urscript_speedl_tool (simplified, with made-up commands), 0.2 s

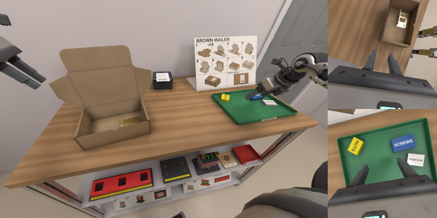R 445 313 471, -8 89 45, 97 -3 23, 81. L -399 171 338, 43 89 15, 32 1 -95, 34. Base. Head -22 40. Camera 1233, 0 64 77, 100 0 0

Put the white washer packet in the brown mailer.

right: speedl(in_tool([-0.032, 0.267, 0.019, -0.31, 0.06, 0.74]), a=5)
right: rq_move(67)
left: speedl(in_tool([0.000, 0.000, 0.000, 0.00, 0.00, 0.00]), a=5)
left: rq_move(177)
set_base([0.000, 0.000, 0.00])
set_head([0.00, 0.00])
